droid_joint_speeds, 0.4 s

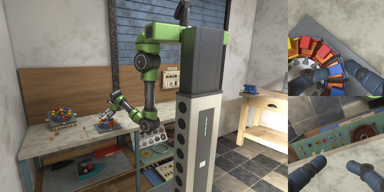R joints 43 -7 138 -35 -106 -137, 268 -479 97, 0 1 -100, 24 97 1, 66, tips 0 -21 146, 12 104 128, -12 21 147. L joints 20 -8 127 24 -85 98, 480 353 57, 33 40 -85, 58 -80 -15, 62, tips 0 20 145, 12 -104 128, -12 -15 141. Torso joints 581. Base. Camera -701 689 519, 85 -48 -23, -49 -87 -1

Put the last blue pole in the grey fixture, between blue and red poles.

[0.00, 0.00, 0.00, 0.00, 0.00, 0.00, 0.48, 0.000, 0.000, 0.000, 0.000, 0.000, 0.000, 0.000, 0.000, 0.000, -0.04, 0.20, 0.19, 0.03, -0.42, 0.14, 0.17, 0.000, 0.101, 0.001, 0.000, 0.107, 0.044, 0.000, -0.137, -0.005, 0.000, 0.000, 0.000, 0.000]
